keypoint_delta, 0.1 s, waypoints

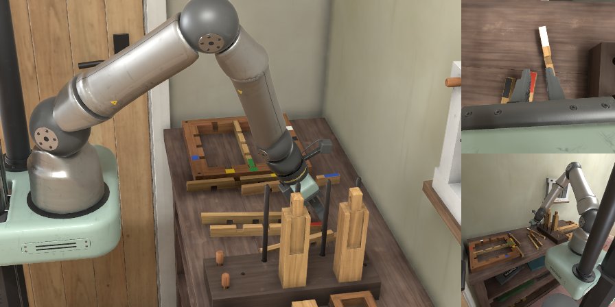R 205 968 1404, 49 85 16, 30 0 -95, 22. Base. Camera 1041, 0 51 86, 100 -1 0

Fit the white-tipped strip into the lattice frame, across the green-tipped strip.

R512512473490500512499501516 B500500500
